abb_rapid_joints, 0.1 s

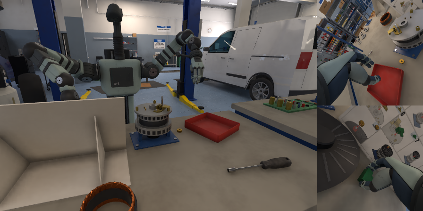R joints 127 42 35 112 37 17 -30, 537 -242 16, 1 0 -100, 100 1 1, 35, tips 14 14 105, 20 62 105, 6 62 105, -8 36 47. L joints 171 45 20 105 40 -26 -50, 500 311 243, 1 -1 -100, -97 25 -1, 35, tips 12 -16 105, 20 -63 105, 5 -63 105, -8 -34 56. Torso joints 619. Base. Camera 1184 -106 384, -89 30 -33, 32 95 1
T_ROB_R: MoveAbsJ [127.4,42.0,35.4,111.6,36.8,17.4,-29.7], vmax, fine, tool0;
T_ROB_R: g_MoveTo 35.1;
T_ROB_R: Set_thumb [13.6,14.5,104.6];
T_ROB_R: Set_index [20.4,62.2,105.4];
T_ROB_R: Set_middle [6.1,62.2,105.5];
T_ROB_R: Set_ring [-8.3,35.7,46.9];
T_ROB_L: MoveAbsJ [170.5,44.6,19.5,104.7,40.3,-26.1,-49.5], vmax, fine, tool0;
T_ROB_L: g_MoveTo 34.8;
T_ROB_L: Set_thumb [12.2,-15.8,104.8];
T_ROB_L: Set_index [19.5,-63.2,105.3];
T_ROB_L: Set_middle [5.3,-63.2,105.4];
T_ROB_L: Set_ring [-8.5,-34.0,55.7];
Set_torso [619.5];
Set_base [0.0,0.0,0.0];

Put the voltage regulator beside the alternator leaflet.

T_ROB_R: MoveAbsJ [127.4,42.0,35.4,111.5,36.8,17.3,-29.7], vmax, fine, tool0;
T_ROB_R: g_MoveTo 35.5;
T_ROB_R: Set_thumb [12.5,15.3,104.5];
T_ROB_R: Set_index [20.5,62.8,105.3];
T_ROB_R: Set_middle [5.9,62.9,105.4];
T_ROB_R: Set_ring [-8.2,35.7,46.8];
T_ROB_L: g_MoveTo 34.3;
T_ROB_L: Set_thumb [12.3,-16.0,104.8];
T_ROB_L: Set_middle [5.3,-62.4,105.6];
T_ROB_L: Set_ring [-8.5,-34.0,55.8];
Set_base [-0.1,0.0,0.0];
